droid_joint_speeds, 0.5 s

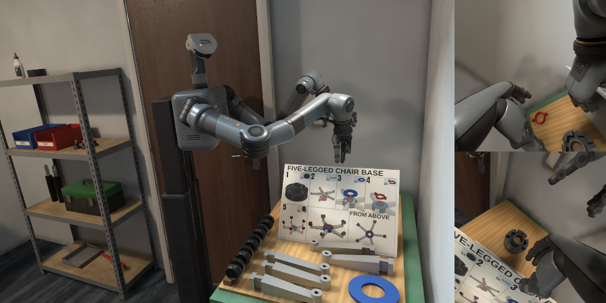R joints 60 38 -44 87 77 -90 -27, 610 -93 1123, -6 -32 -95, 18 93 -32, 37, tips 17 20 124, 26 73 125, 6 73 125, -13 40 67. L joints 46 4 -17 101 4 -107 30, 620 65 1226, 1 -2 -100, -100 3 -1, 96, tips 17 13 122, 29 -106 123, 6 -107 125, -18 -107 121. Torso joints 805. Base. Camera 539 -1354 1545, -27 92 -28, 96 25 -10

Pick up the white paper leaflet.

[0.00, -0.04, -0.22, -0.09, -0.17, -0.09, -0.01, 0.62, 0.000, 0.000, 0.000, 0.000, 0.000, 0.000, 0.000, 0.000, 0.000, 0.000, 0.000, 0.000, 0.00, 0.00, 0.00, 0.00, 0.00, 0.00, 0.00, 0.00, 0.000, 0.000, 0.000, 0.000, 0.000, 0.000, 0.000, 0.000, 0.000, 0.000, 0.000, 0.000, 0.000, 0.000, 0.000, 0.000]
